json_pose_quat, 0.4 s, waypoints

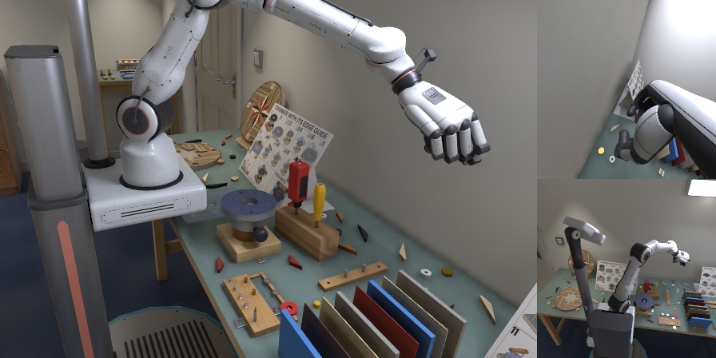R 631 -494 1133, 37 -9 -93, -3 -100 8, 20, tips 24 38 155, 24 96 156, 9 62 105, -14 57 94, -30 55 85. Base. Camera -112 -1015 1434, 43 80 -41, 89 -45 4
{"arm": {"position": [0.631, -0.494, 1.133], "rotation": [0.044, 0.981, -0.005, 0.187], "gripper": 0.020, "thumb": [0.024, 0.038, 0.155], "index": [0.024, 0.096, 0.156], "middle": [0.009, 0.062, 0.105], "ring": [-0.014, 0.057, 0.094], "little": [-0.030, 0.055, 0.085]}, "base": [0.000, 0.000, 0.000]}

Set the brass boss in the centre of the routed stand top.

{"arm": {"position": [0.641, -0.497, 0.981], "rotation": [0.039, 0.981, 0.015, 0.190], "thumb": [0.023, 0.037, 0.154], "index": [0.024, 0.095, 0.156]}}
